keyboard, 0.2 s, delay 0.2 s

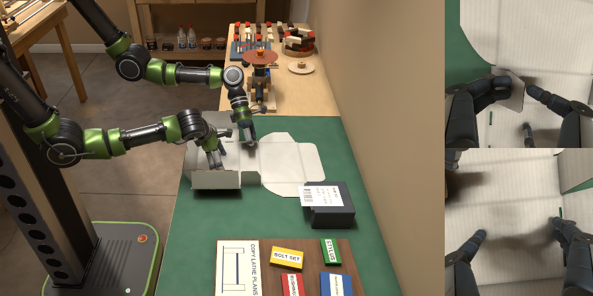R -22 793 877, 37 93 -5, -3 -4 -100, 110, tips 0 -64 145, 12 62 147, -12 64 146. L 83 778 968, 28 95 -10, -2 -10 -99, 21, tips 0 19 129, 12 -19 130, -12 -18 131. Base. Camera 813, -2 64 77, 100 3 0

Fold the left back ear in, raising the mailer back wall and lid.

R> x3 L> a1 f6 w12 i1 x21 thumb 0 0 1
